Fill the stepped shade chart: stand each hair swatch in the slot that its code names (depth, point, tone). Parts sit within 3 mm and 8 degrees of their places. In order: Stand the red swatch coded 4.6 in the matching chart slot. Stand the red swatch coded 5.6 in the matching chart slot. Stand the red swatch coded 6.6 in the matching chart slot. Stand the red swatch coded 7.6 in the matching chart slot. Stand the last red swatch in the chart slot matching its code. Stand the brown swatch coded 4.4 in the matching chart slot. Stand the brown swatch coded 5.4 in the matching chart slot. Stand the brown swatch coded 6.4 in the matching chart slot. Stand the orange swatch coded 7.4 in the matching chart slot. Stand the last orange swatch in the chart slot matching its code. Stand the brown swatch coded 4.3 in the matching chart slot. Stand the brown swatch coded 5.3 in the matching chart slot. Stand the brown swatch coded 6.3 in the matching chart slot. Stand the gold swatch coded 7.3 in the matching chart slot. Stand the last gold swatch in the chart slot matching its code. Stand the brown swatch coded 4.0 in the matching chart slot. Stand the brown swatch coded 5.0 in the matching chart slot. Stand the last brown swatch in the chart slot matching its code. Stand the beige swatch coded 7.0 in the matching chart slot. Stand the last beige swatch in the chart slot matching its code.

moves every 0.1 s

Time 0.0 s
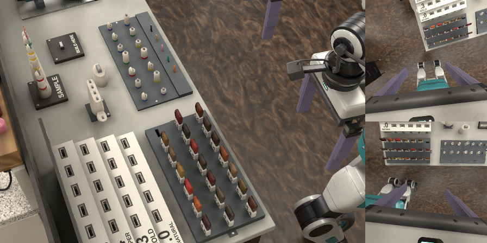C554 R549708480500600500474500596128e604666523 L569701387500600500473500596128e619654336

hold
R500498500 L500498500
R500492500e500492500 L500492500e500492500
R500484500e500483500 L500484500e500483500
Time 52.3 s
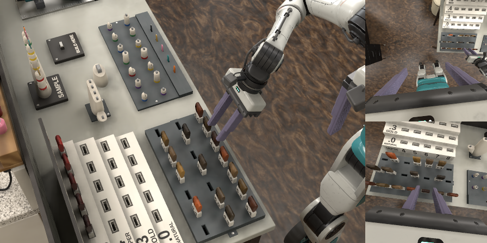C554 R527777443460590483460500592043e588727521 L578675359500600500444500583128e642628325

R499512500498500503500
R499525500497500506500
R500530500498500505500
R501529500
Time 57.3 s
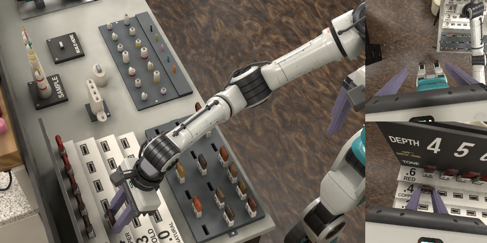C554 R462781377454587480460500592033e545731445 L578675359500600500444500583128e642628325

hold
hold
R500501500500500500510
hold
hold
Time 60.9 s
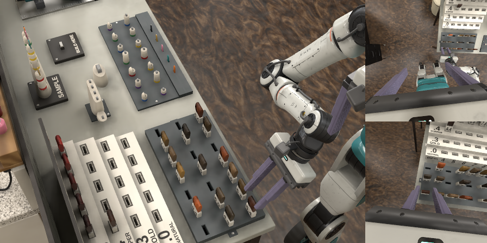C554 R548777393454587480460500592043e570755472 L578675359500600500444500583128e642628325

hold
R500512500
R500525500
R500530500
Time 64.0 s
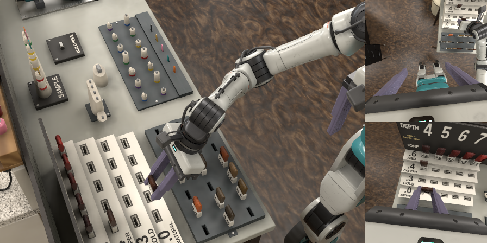C554 R483769394455587480461500592033e550739467 L578675359500600500444500583128e642628325

R446507501
R448510498
R455512496
R464512494
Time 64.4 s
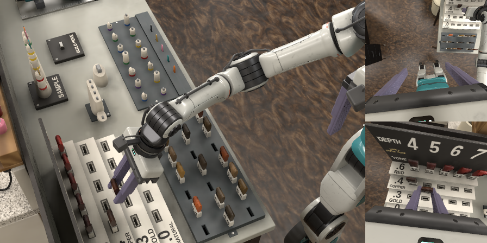C554 R462773393455587480461500592033e545733458 L578675359500600500444500583128e642628325

R475510494
R485508495
R493505497
hold
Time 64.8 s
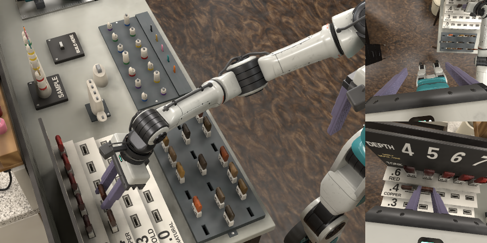C554 R456776391454587480461500592033e543730452 L578675359500600500444500583128e642628325

hold
hold
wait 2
R500505500
R500510500
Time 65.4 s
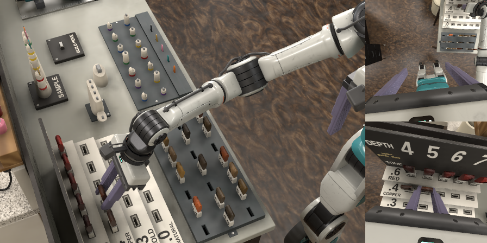C554 R456777391454587481461500592033e543731452 L578675359500600500444500583128e642628325

R501512500
R501510500
R500508500
R500505500
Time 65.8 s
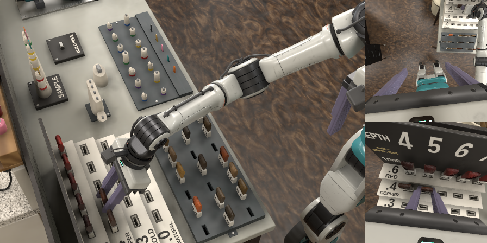C554 R456781391454586480461500592033e544732452 L578675359500600500444500583128e642628325

hold
hold
R500500500500500500510
hold
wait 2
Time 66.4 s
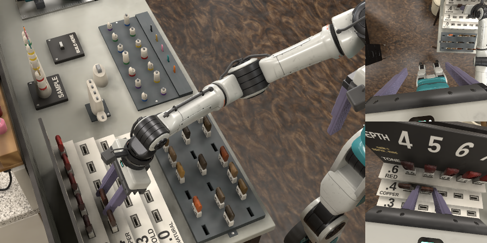C554 R456781391454586480461500592043e544732452 L578675359500600500444500583128e642628325

hold
R500500500
R504497502
R511491505
R518485509e502504522
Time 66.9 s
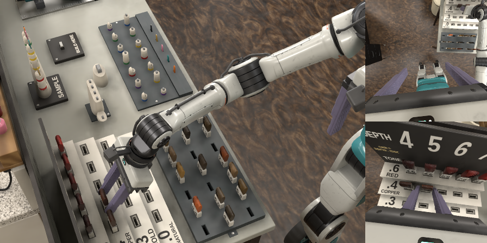C554 R458779392454586480461500592043e545733455 L578675359500600500444500583128e642628325

R524481515
R529481521
R533483528
R533488534
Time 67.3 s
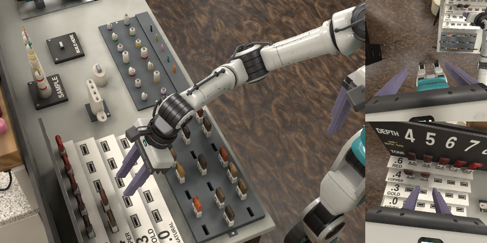C554 R471771401453586480461500592043e548736470 L578675359500600500444500583128e642628325

R532493537
R530498539
R528502541
R526504543
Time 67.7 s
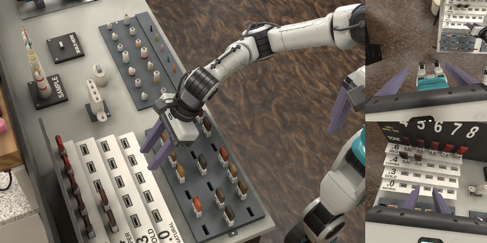C554 R484770418453586480461500592043e556736490 L578675359500600500444500583128e642628325

R526505543
R526504543500500499500
R526504541e534487540
R527504541e541500529
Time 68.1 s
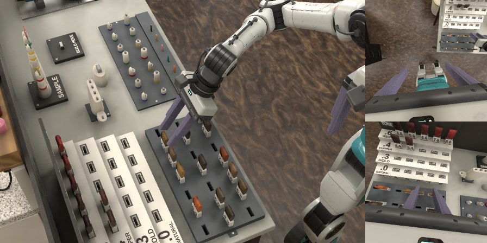C554 R496771437454586480460500592043e570729510 L578675359500600500444500583128e642628325

R526505542e547506524
R526506543e550507519
R526507543
R524508540
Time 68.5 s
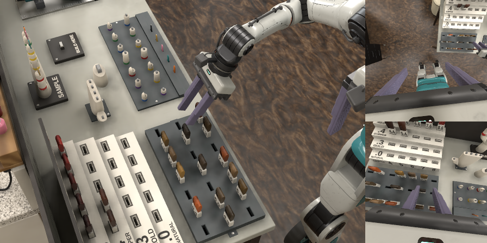C554 R508773455454586479460501592043e592732519 L578675359500600500444500583128e642628325

R521509534
R516508526
R511507517
R506505509
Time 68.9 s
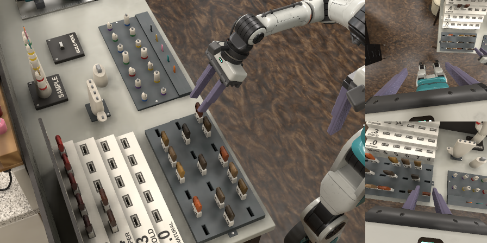C554 R515777467454586480460500592043e608734520 L578675359500600500444500583128e642628325

R502502504
hold
hold
hold
R500513500
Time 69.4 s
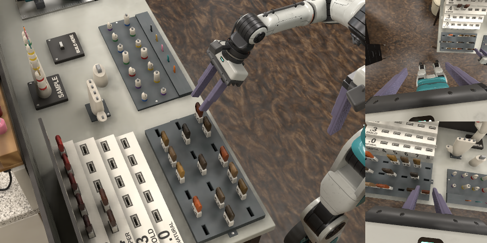C554 R516777468454587480461500592043e609734520 L578675359500600500444500583128e642628325

R500525499
R500530499
R500529500
R501523500
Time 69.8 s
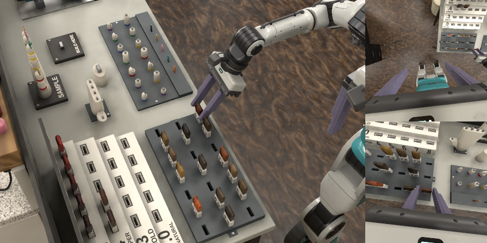C554 R516789468454587480461500592043e612737518 L578675359500600500444500583128e642628325

R501515500500500500460
R500508500500500500460
R500503501500500500460
R500501500
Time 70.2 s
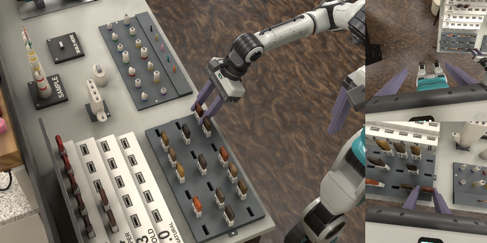C554 R516794468454587480461500592043e613738517 L578675359500600500444500583128e642628325

hold
R500500500500500500490
R500500500500500500490
R500500500500500500490
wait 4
R500491500
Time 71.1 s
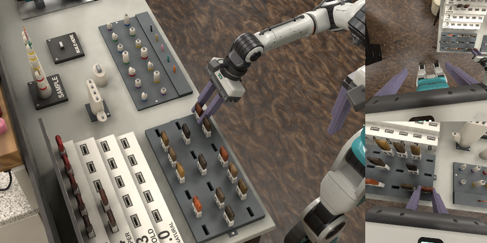C554 R516793468454587480461500592033e613738517 L578675359500600500444500583128e642628325

R499481500
R493473497
R485468492
R476467486
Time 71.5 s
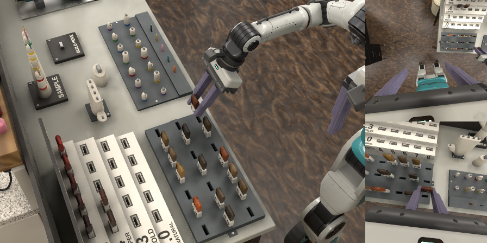C554 R511781465454587480461500592033e606736519 L578675359500600500444500583128e642628325

R470470479
R466478471
R464486466
R465491465
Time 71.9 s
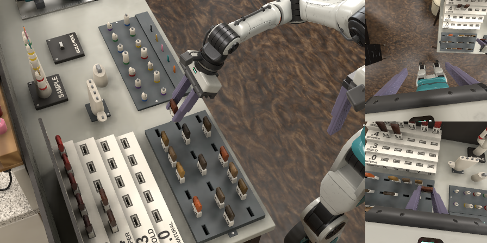C554 R496772452454587481461500592033e582730517 L578675359500600500444500583128e642628325

R466494465e453484484
R467497465e458488480
R467498466
R467498464
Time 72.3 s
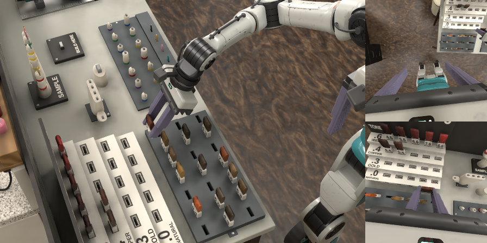C554 R481770438454587481461500592033e563726507 L578675359500600500444500583128e642628325

R466498461
R465498460
R465499460
R465503460
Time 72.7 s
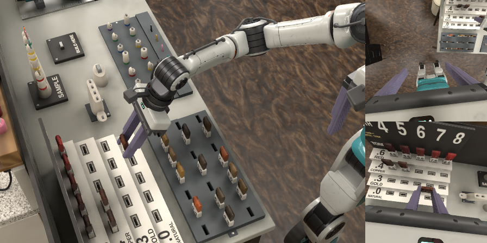C554 R465770421455587480461500592033e551731486 L578675359500600500444500583128e642628326

R465506460
R469509464
R475512470
R482512478
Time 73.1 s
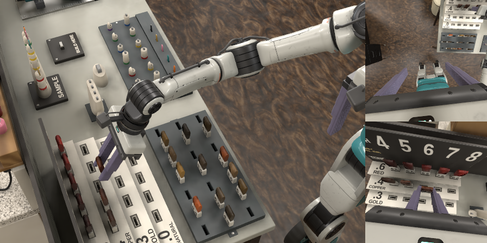C554 R453774408455587480461500592033e543729466 L578675359500600500444500583128e642628325

R489510485500499501500
R494506492
R498503496
hold
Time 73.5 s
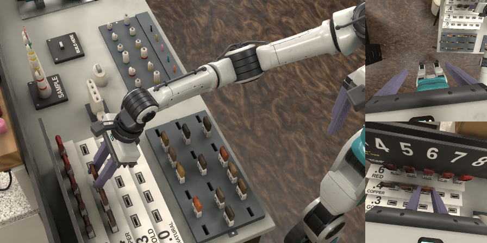C554 R450776405454587480460500592033e542728461 L578675359500600500444500583128e642628325

hold
R500505500
R500510500
R500512500
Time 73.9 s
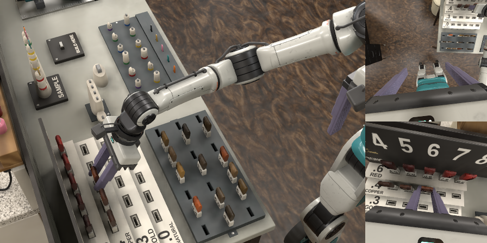C554 R450779405454587480460500592033e542729460 L578675359500600500444500583128e642628325

R500510500
R500507500
R500504500
R500502500
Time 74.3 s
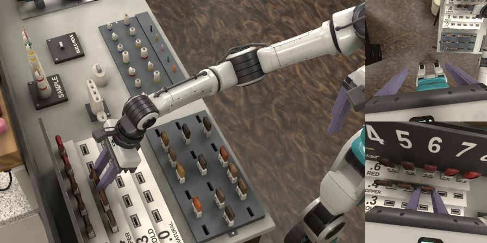C554 R450781405454587480460500592033e543730460 L578675359500600500444500583128e642628325

hold
hold
R500500500500500500510
hold
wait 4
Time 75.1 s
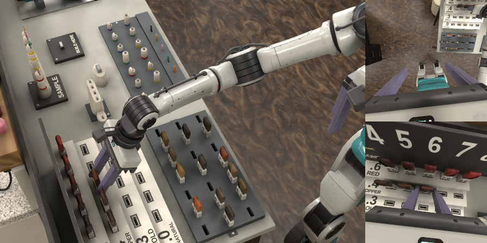C554 R450781405454587480460500592043e543730460 L578675359500600500444500583128e642628325

R504497502
R511492504
R519488508500500499500
R528487510
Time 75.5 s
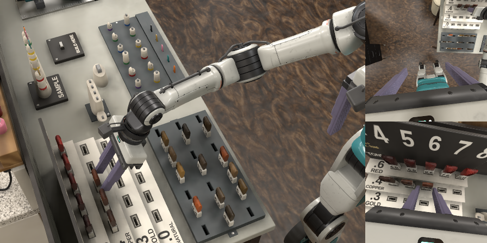C554 R455778407454587480460500592043e544732465 L578675359500600500444500583128e642628325

R536489513501500499500
R542492514501500498500
R544495514
R545498514500500498500
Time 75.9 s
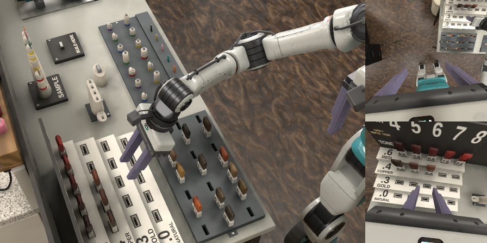C554 R472774413455587481460500592043e551735479 L578675359500600500444500583128e642628325

R546499514501500498500
R546500514501500498500
R546501513501500497500e516496530
R546501514
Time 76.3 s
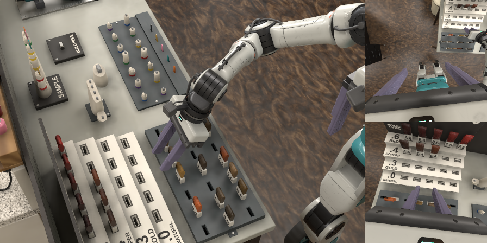C554 R493774419457589482461500592043e558735493 L578675359500600500444500583128e642628325

R546501514
R547501514500500498500
R546502514501500497500
R546503514
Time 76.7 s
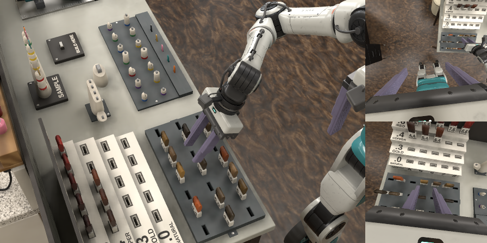C554 R513774425459590483461500592043e566732505 L578675359500600500444500583128e642628325

R542504512501500498500
R536505511501500497500
R527506508501500496500
R518506506502500495500
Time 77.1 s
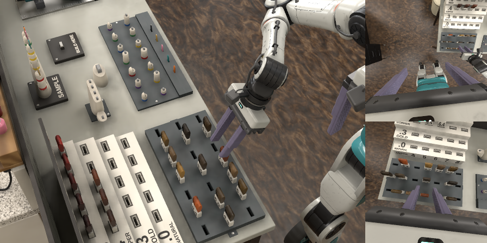C554 R529776430462591484461500592043e573729512 L578675359500600500444500583128e642628325

R510504503502500496500
hold
R501501500
hold
hold
